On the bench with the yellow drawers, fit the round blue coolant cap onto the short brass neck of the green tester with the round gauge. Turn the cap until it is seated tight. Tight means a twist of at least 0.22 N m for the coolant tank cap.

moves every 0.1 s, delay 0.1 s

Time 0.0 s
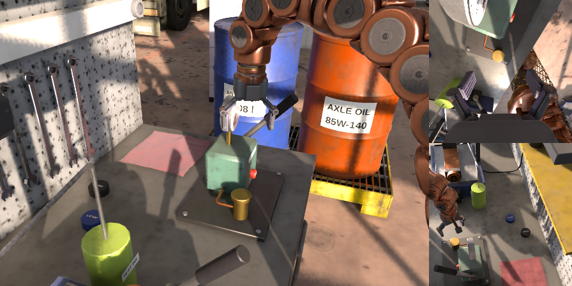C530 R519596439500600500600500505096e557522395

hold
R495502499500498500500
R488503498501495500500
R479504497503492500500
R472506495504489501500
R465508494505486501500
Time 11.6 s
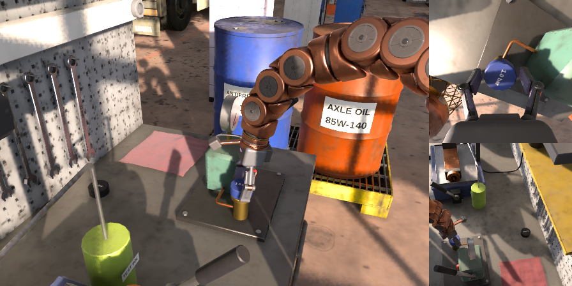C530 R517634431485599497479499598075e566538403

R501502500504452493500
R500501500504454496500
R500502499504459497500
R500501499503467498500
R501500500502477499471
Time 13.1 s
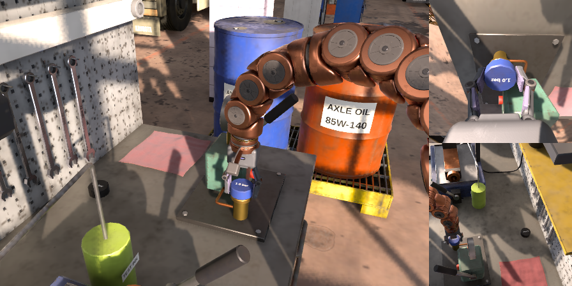C530 R517635431500600500405500531059e558540402

R500501500500542500500
R500501500500550500500
R500501500500553500500
R500501500500553500500
R500501500500554500500
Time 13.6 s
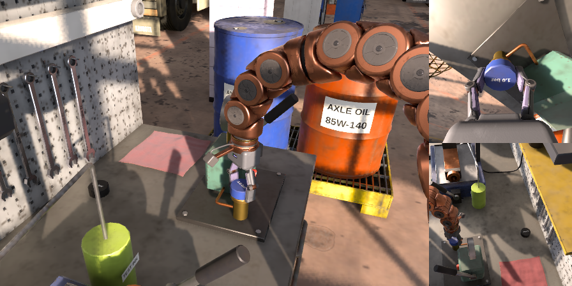C530 R517635431500600500455500589059e556538401

R500501500500554500500
R500501500500554500500
R500501500500554500500
R500501500500554500500e495499497
R500501500500553500500
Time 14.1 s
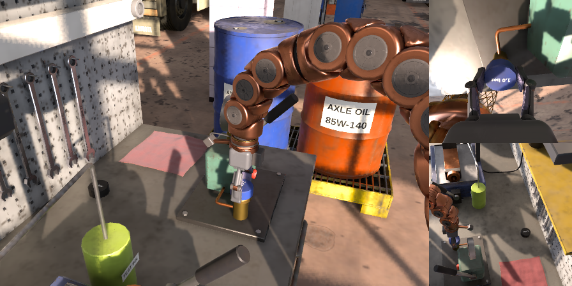C530 R517635431500600500552500586059e551536398

R500501500500553500500
R500501500500554500500
R500501500500554500500
R500501500500554500500
R500501500500554500500
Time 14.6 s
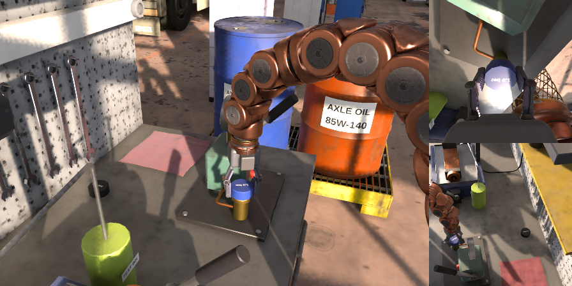C530 R517635431500600500600500502059e548536395

R500501500500554500500
R500501500500553500500
R500501500500553500500
R500501500500554500500
R500501500500552500500
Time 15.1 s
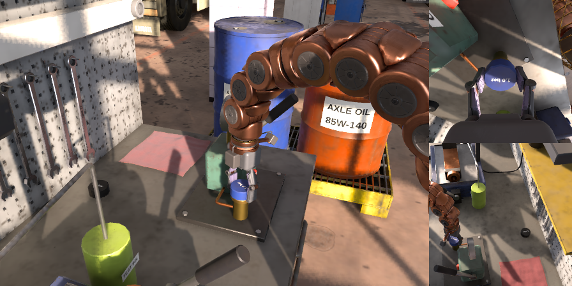C530 R517636431500600500555500417059e544537391

R500501500500546500500
R500501500500538500500
R500501500500528500500
R500501500500520500500
R500501500500515500500
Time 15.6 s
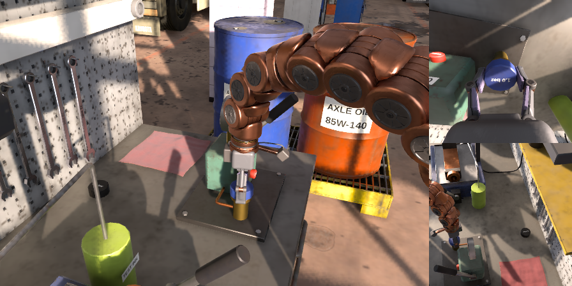C530 R517636431500600500482500402059e542539388

R500501500500510500500
R500501500500506500500
R500500500500500500500
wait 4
R500500500500500500517
R500499500
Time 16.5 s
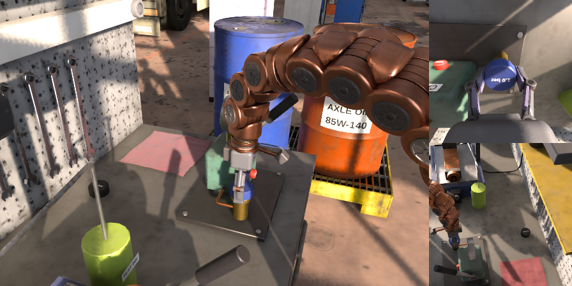C530 R517636431500600500472500404059e541539388

R500491500
R501483500500500500530
R501475500
R501471500
R500468501
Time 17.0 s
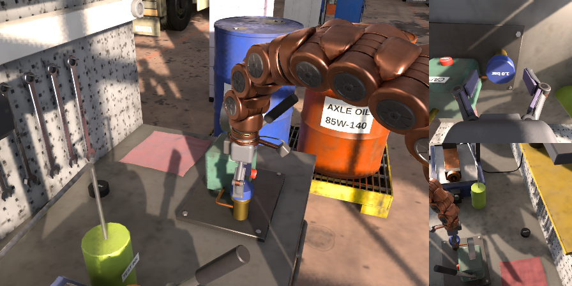C530 R517629431500600500472500404091e543536386

R500469500
R500473501
R501480500
R500490500
hold
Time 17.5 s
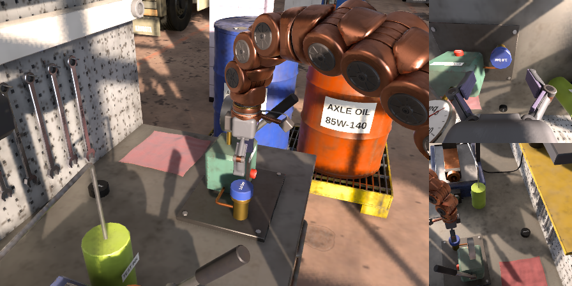C530 R517614431500600500472500404096e546529384

hold
R500500500
hold
hold
hold
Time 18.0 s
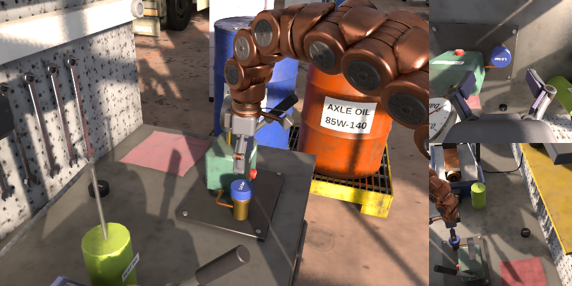C530 R517613431500600500472500404096e546529384

hold
hold
hold
hold
hold
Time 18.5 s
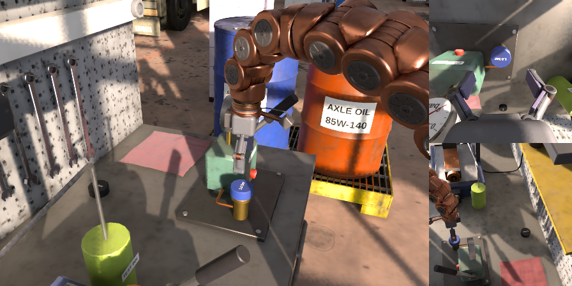C530 R517613431500600500472500404096e546529384

done
